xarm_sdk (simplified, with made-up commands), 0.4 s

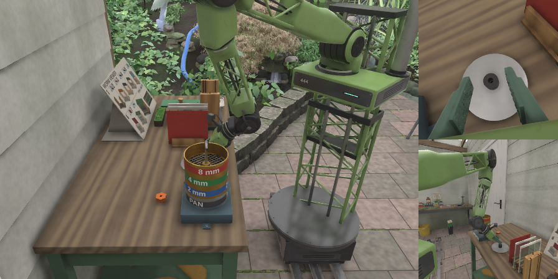R 655 -187 845, 42 -60 -68, -81 -58 0, 50. Base. Camera 1316 622 1499, -57 -65 -50, -75 66 0
arm.set_servo_cartesian([654.9, -187.0, 844.6, 179.9, -46.9, -54.5])
arm.set_gripper_position(411)
base.move(0.0, 0.0, 0.0)

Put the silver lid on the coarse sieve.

arm.set_servo_cartesian([662.1, -196.7, 813.3, 179.9, -46.6, -54.8])
arm.set_gripper_position(366)
base.move(0.0, 0.2, 0.0)
